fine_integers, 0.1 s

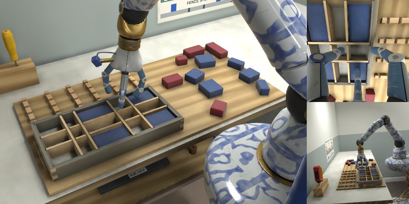R 491 212 880, -1 20 -98, 87 -47 -11, 74, tips 0 -45 146, 39 23 147, -39 23 146. Base. Camera -208 515 1427, 69 -40 -60, -50 -87 0
49102,21212,88030,-25523,-15019,-1315,7391,0,-4482,14643,3892,2253,14667,-3903,2256,14644,0,0,0

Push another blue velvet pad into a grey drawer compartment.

48540,18241,89902,-26452,-13426,-1108,7414,0,-4412,14643,3868,2230,14665,-3903,2256,14744,-6,-6,-1
